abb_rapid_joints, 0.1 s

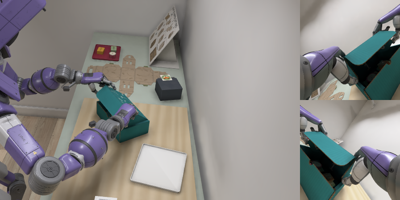R joints 65 60 -52 107 62 -12 4, 581 -151 142, 51 40 -76, 60 48 65, 39, tips 16 10 124, 15 85 125, 6 43 75, -10 40 66. L joints 38 20 -25 125 3 -52 22, 547 57 140, 61 -21 -76, -72 25 -65, 39, tips 17 -10 125, 14 -86 125, 7 -43 74, -10 -40 66. Torso joints 445. Base. Camera 129 -1167 1038, 38 72 -58, 91 -40 10
T_ROB_R: MoveAbsJ [64.6,59.9,-51.9,107.0,62.3,-12.4,3.7], vmax, fine, tool0;
T_ROB_R: g_MoveTo 39.2;
T_ROB_R: Set_thumb [16.4,9.9,124.5];
T_ROB_R: Set_index [14.7,84.7,125.4];
T_ROB_R: Set_middle [5.7,43.5,74.7];
T_ROB_R: Set_ring [-9.9,40.0,65.7];
T_ROB_L: MoveAbsJ [38.1,20.2,-25.4,124.6,3.0,-51.8,21.7], vmax, fine, tool0;
T_ROB_L: g_MoveTo 38.9;
T_ROB_L: Set_thumb [16.6,-10.3,124.8];
T_ROB_L: Set_index [14.3,-85.5,124.9];
T_ROB_L: Set_middle [6.8,-43.0,74.2];
T_ROB_L: Set_ring [-10.1,-40.3,66.0];
Set_torso [444.6];
Set_base [0.0,0.0,0.0];

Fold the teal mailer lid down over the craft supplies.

T_ROB_R: MoveAbsJ [74.8,62.0,-60.2,106.4,75.7,-19.5,-4.6], vmax, fine, tool0;
T_ROB_R: g_MoveTo 32.0;
T_ROB_R: Set_thumb [15.4,15.9,124.5];
T_ROB_R: Set_index [15.7,77.7,125.4];
T_ROB_R: Set_middle [5.7,43.5,72.7];
T_ROB_R: Set_ring [-10.4,40.2,65.0];
T_ROB_L: MoveAbsJ [43.6,22.8,-26.4,125.3,12.5,-61.8,20.4], vmax, fine, tool0;
T_ROB_L: g_MoveTo 37.9;
T_ROB_L: Set_thumb [15.6,-10.3,124.8];
T_ROB_L: Set_index [15.3,-81.5,125.9];
T_ROB_L: Set_middle [5.8,-44.0,74.2];
T_ROB_L: Set_ring [-10.2,-39.7,66.3];
Set_base [-0.2,0.0,0.0];
